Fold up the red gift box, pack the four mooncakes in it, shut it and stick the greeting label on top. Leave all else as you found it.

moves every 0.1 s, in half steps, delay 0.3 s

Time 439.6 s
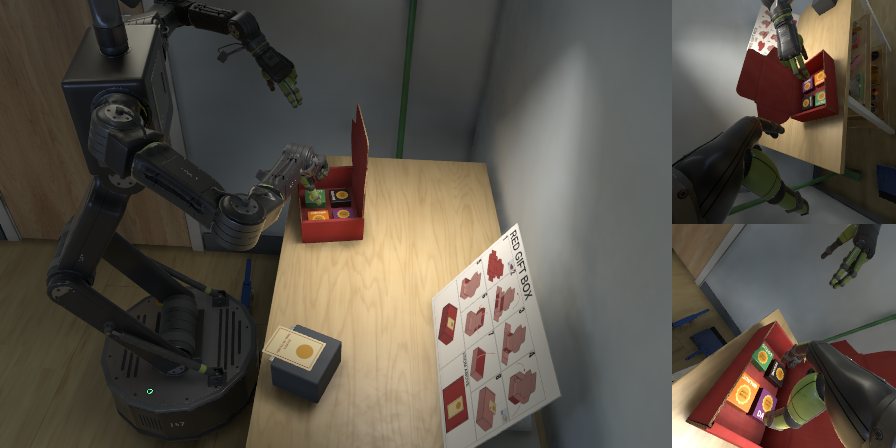C542 R493747555534594507489497599076t515501624i524592626m506592625r490540566l478539559e457690459 L467720633528594520435503576096t515512623i524394624m507394625r490460566l479461560e380682688

R509432498522544502500i500489500m500488500 L563514489485508502500t500490501m500505500
R511424499525550501500t500511500i500489500m500488500 L572514487482510503500t500493500i500505500m500505500
R511420499527554499500t500503500i500495500m500495500 L577516486481512503500t500495500i500505500m500505500
R511418499527556501500t500503500i500495500m500496500 L577516486481510503500t500494500i500505500m500505500
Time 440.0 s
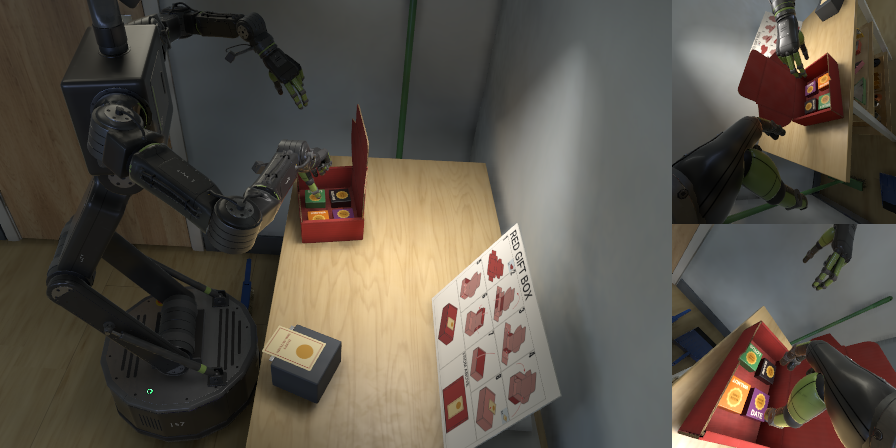C542 R494738556535593509510487599057t515510625i524583626m506582625r490540566l478539559e454691456 L476722632528595512438508578088t515504624i523402625m507399625r490460566l479461560e387695684

R509418498527554501500t500503500 L576516488481510503500t500493500i500505500m500505500
R509420498527554501500t500504500i500498500m500499500 L576516488481510503500i500505500m500505500
R508422500527554501500t500504500i500497500m500497500r500500499 L574518488481510501500t500494500i500505500m500505500
R510420501525554501500t500501500i500500499m500500501r500500499e529504545 L576516488481510501500t500495500i500505500m500505500
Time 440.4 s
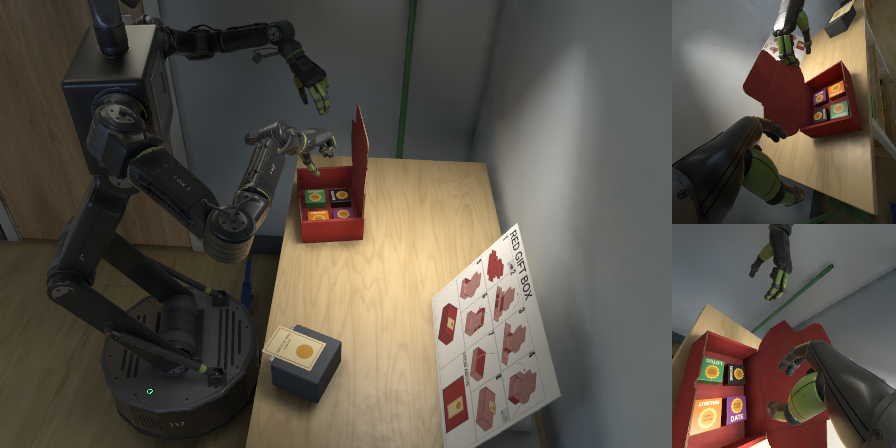C542 R497720556540591513547468582046t515515625i524576626m506576625r490540566l478539559e452695456 L493726629525597494444519581075t515496624i523408625m506405625r490460566l479461560e403706675

R510420503525554501500i500501500m500501500r500499500e536496558 L576518488481510503500t500495500i500505500m500505500
R511422505524554503500r500500501e540492571 L574516489482510503500t500495500i500505500m500505500
R520432518518548509500 L563514491485508502500i500505500m500505500
R533444538510540515500 L548510493487506501500t500496500i500505500m500505500
